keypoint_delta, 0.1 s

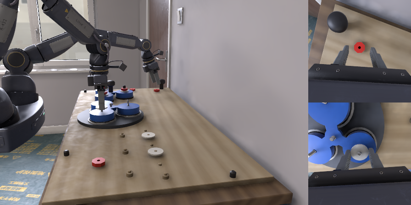R -199 270 933, 0 100 0, 24 0 -97, 44. L 13 280 1466, 31 94 15, 43 0 -90, 53. Base. Camera 358, 0 27 96, 100 0 0

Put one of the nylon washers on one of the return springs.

R500512500502499490498499509 L500500500 B500500500
